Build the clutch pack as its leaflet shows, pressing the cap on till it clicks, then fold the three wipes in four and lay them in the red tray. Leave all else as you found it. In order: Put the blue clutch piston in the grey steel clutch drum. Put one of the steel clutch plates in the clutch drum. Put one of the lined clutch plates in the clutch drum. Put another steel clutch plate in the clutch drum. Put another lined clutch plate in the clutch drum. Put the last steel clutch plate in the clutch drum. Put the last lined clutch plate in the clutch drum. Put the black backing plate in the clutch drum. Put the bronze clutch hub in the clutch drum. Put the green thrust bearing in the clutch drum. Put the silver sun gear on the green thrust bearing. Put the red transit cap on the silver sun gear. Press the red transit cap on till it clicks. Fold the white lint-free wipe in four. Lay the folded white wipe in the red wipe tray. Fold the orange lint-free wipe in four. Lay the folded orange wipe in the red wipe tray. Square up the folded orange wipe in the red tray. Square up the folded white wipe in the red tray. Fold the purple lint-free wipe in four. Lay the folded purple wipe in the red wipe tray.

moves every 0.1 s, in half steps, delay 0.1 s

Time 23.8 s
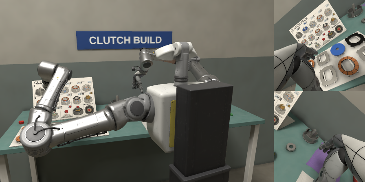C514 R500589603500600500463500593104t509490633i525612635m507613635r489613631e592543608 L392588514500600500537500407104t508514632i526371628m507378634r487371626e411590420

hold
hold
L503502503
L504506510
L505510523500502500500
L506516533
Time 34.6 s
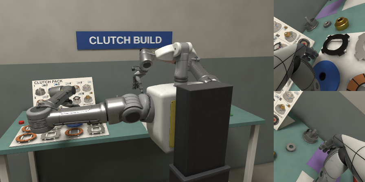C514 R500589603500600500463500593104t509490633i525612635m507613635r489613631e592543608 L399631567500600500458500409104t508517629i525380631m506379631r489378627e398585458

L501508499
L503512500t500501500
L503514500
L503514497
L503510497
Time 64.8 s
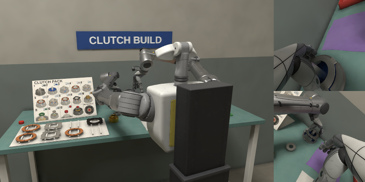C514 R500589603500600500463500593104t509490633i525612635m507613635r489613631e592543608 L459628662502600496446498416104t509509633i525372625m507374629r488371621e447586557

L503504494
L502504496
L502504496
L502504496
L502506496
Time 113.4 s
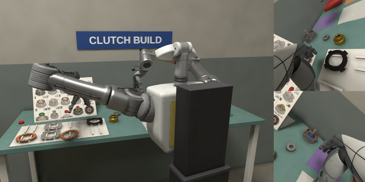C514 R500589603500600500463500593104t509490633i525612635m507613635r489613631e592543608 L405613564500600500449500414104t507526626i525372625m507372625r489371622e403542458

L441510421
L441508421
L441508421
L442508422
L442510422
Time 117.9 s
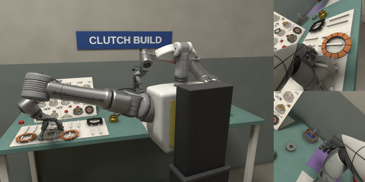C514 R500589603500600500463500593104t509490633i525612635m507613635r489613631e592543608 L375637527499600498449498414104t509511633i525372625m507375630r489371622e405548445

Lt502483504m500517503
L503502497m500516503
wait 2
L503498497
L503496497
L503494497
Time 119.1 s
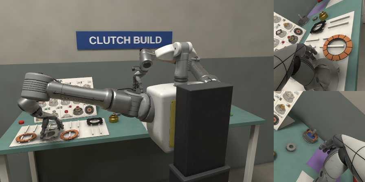C514 R500589603500600500463500593104t509490633i525612635m507613635r489613631e592543608 L375634527499600498449498414103t510499636i525372625m507389632r489371622e405547444

L501482499t501492501m500501500
L503484500m500501500
L503488500
L504492499
hold
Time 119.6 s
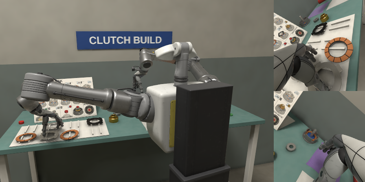C514 R500589603500600500463500593104t509490633i525612635m507613635r489613631e592543608 L375631527499600498449498414089t512488637i525372625m507392633r489371622e406547442

hold
hold
Lt496526494i500512508m500491501r500508506
L501498499t496529492i500508506m500488499
Lt496528491i500503502m500486496r500503502
L502498496t498517492i500494495m500488493r500495496
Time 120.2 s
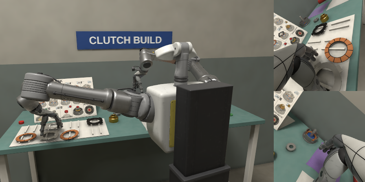C514 R500589603500600500463500593104t509490633i525612635m507613635r489613631e592543608 L375630527499600498449498414104t509507633i525380631m507385633r489377626e406547442

L502500496t499511495i500492494m500491494r500493495
L500500494
L500502494
L502502493
L502500493
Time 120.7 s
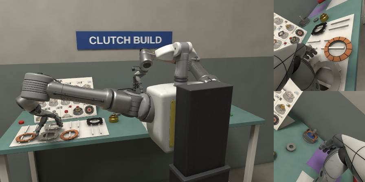C514 R500589603500600500463500593104t509490633i525612635m507613635r489613631e592543608 L374631526500600498449498414104t507525626i525372625m507372626r489371622e406547442

L500500494
L502500496
L503500497
hold
L501498499
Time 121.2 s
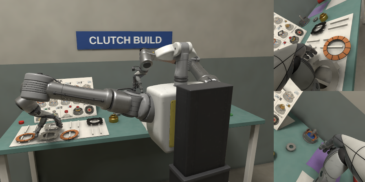C514 R500589603500600500463500593104t509490633i525612635m507613635r489613631e592543608 L374632525499600498449498414104t507525626i525372625m507372626r489371622e406547442

hold
hold
L503498497
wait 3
Lr496497500
hold
Lr497497499
Lr499496499
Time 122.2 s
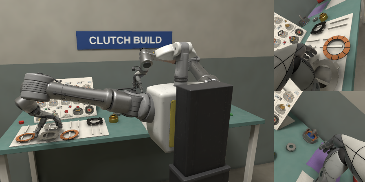C514 R500589603500600500463500593104t509490633i525612635m507613635r489613631e592543608 L374632525499600498449498414104t507525626i525372625m507372626r486369622e406547442

hold
Lr499497499
Lr499496499
hold
Lr500496498
Lr500496498
Lr500496498
Lr500496498
Lr500497498
hold
L503500500
L503506500
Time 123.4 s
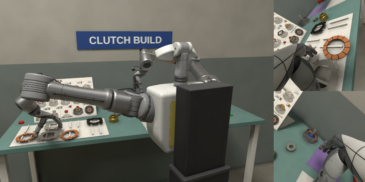C514 R500589603500600500463500593104t509490633i525612635m507613635r489613631e592543608 L374632525499600498449498414104t507525626i525372625m507372626r484355616e406547442

L503510497
L503514497
L503518497
L501516499
L501510499
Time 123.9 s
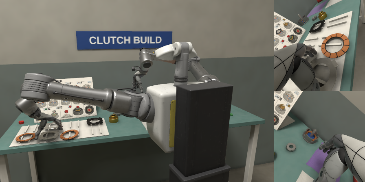C514 R500589603500600500463500593104t509490633i525612635m507613635r489613631e592543608 L374636525500600498449498414104t507525626i525372625m507372626r484355616e405548443

L503506497
L504504499
hold
hold
hold
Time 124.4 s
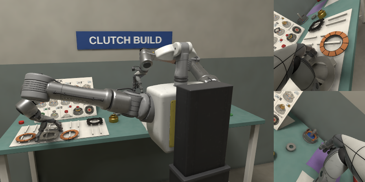C514 R500589603500600500463500593104t509490633i525612635m507613635r489613631e592543608 L374638525500600498449498414104t507525626i525372625m507372626r484355616e405548444

Lt500496502m500505504
Lt502486506m500509503
Lt501492504m501509503
Lt501491504m500504504
Lt502482506m500504504
Lt503477507m500510503
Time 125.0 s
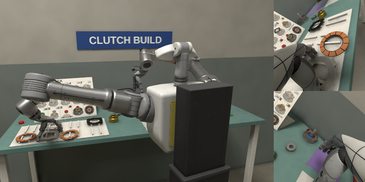C514 R500589603500600500463500593104t509490633i525612635m507613635r489613631e592543608 L374638525499600499449499414104t508515631i525372625m507377631r484355616e405548444

Lt503477506m500513501
Lt504474506m500514502
hold
hold
Lt501490503m500506502
L503498500t500501500m500501500
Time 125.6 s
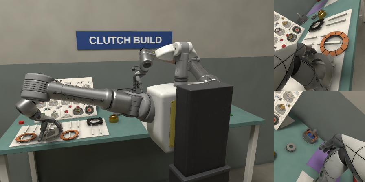C514 R500589603500600500463500593104t509490633i525612635m507613635r489613631e592543608 L374638525499600498449498414104t509507634i525372625m507378630r484355616e405548444

Lt500501500m500501500
Lt500501500i500499499m500500499r500499499
Lt500501500i500498498r500498498
L503496497t500501499i500497498m500499499r500499499
Lt499508495i500494496m500495496r502501499
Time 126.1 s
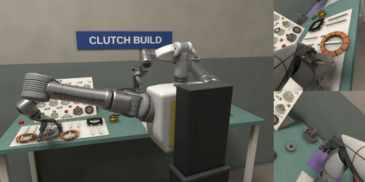C514 R500589603500600500463500593104t509490633i525612635m507613635r489613631e592543608 L374638525499600498449498414104t509510633i525370623m507377629r484353614e405548444

Lt498518490i500491493m500489492r503504501
Lt498519491m499488491r504509503
Lt499511496i500497497m499494496
Lt500499500i500504503m500502502r502515507
L503494500i500508507m500505504r501512506
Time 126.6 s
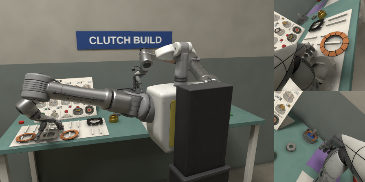C514 R500589603500600500463500593104t509490633i525612635m507613635r489613631e592543608 L374638525499600498449498414104t506530624i525362617m506366620r488363618e405548444

L503490500i500510508m500505504
L504482499t500499501i500505505m500505504
L503476497t500501500i500505504
L503472500500496500500
L503470500500490500500t500500499m500501501
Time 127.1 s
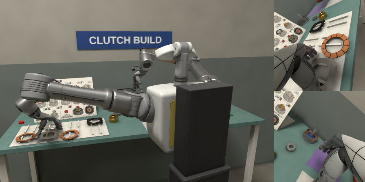C514 R500589603500600500463500593104t509490633i525612635m507613635r489613631e592543608 L374633525499600498450498413104t507525627i525373626m506374627r489374623e406547442

L504478502501480501500t500501500i500502501m500501501
L503488503501470501500t499493503i500506502m500503501
L503494503501464501500t500499500i500501500m500501500
L501496501503464500500i500498499m500499499
L501496501503464500500
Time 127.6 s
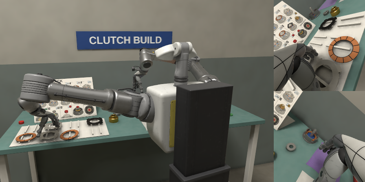C514 R500589603500600500463500593104t509490633i525612635m507613635r489613631e592543608 L374631526499600499475499403104t507522627i525376627m506375627r489374623e409547435

L503498503501464501500m500499500
L506498503501464501500
L504498502501464501500
L501496501503462503500e507502485
L503496503503464503500
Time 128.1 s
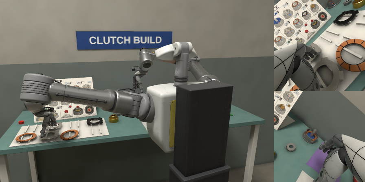C514 R500589603500600500463500593104t509490633i525612635m507613635r489613631e592543608 L374631526499600499505499400104t507523626i525374627m506374627r489374623e411546431

L503496503503464500500
L504498502503464500500
L503498503501464501500
L503498503501464501500
L503498503501462501500
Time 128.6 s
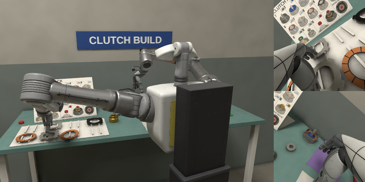C514 R500589603500600500463500593104t509490633i525612635m507613635r489613631e592543608 L373630527499600500538500407104t507524626i525374627m506374627r489374623e413545428

L503498503504462502500
L503496503504464502500
L503498503501464501500
L503498503501464501500
L503498503501464501500
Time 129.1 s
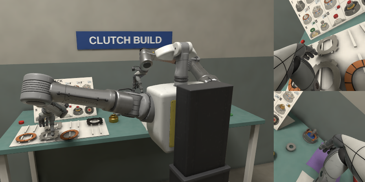C514 R500589603500600500463500593104t509490633i525612635m507613635r489613631e592543608 L373630529498600501569503428104t507524626i525374627m506374627r489374623e412546429

L503496503501466501500
L503498503501468501500
L503500503501474501500
L501502501500482500500
L501502499500490500500
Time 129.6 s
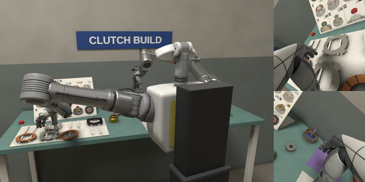C514 R500589603500600500463500593104t509490633i525612635m507613635r489613631e592543608 L373631530497600502586504449104t507524626i525374627m506374627r489374623e410547433

L501504499
hold
hold
L504498499
hold
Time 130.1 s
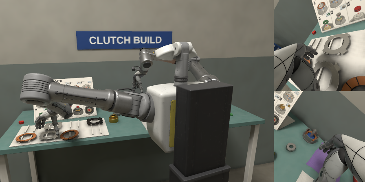C514 R500589603500600500463500593104t509490633i525612635m507613635r489613631e592543608 L373632530497600502587504450104t507524626i525374627m506374627r489374623e410547433

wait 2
L501500499
L501502499
L503506500
L504508499
L503514497
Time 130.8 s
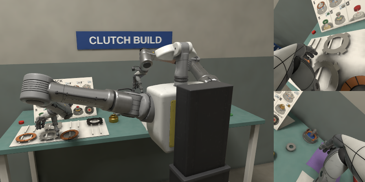C514 R500589603500600500463500593104t509490633i525612635m507613635r489613631e592543608 L373633530497600502586504450104t507524626i525374627m506374627r489374623e409547434

L503516497
L503514497
L503512497
L503508497
L503504500
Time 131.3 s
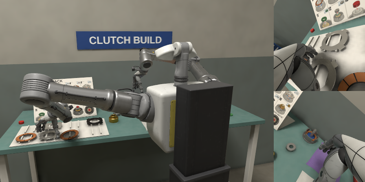C514 R500589603500600500463500593104t509490633i525612635m507613635r489613631e592543608 L373637529497600502586504450104t507524626i525374627m506374627r489374623e409548435

L503500500
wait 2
Lt500496501i500504502m500504502r500503502
Lt501495502i500505504m500505504r500505503
Lm500505503r500505503
Lt500496502i500505503m500505503r500504503
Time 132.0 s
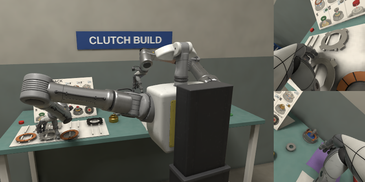C514 R500589603500600500463500593104t509490633i525612635m507613635r489613631e592543608 L374638529497600502586504450104t508521627i525377628m506377629r489376625e408548436

Lt500499500i500502500m500501500r500505504
Lt500494502i500503501m500501500r500505503
Lt499488503i500505501m500503500
Lt499485504i500507502m500504500
Lt499488503m500506501
